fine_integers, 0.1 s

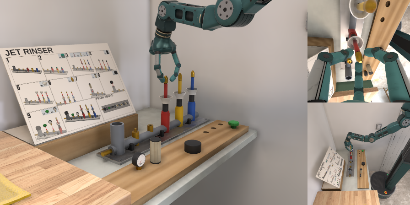R 627 99 200, -21 0 -98, -98 -1 21, 28, tips 0 -22 153, 20 11 153, -19 11 152. Base. Camera -284 673 382, 84 -48 -25, -50 -87 0
62688,9939,19982,21173,-21056,-2184,2796,0,-2210,15259,1952,1127,15260,-1923,1110,15232,0,0,0

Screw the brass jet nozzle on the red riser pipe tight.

62586,9906,19890,21169,-21059,-2184,2785,0,-2193,15254,1948,1109,15264,-1928,1124,15227,6,0,0
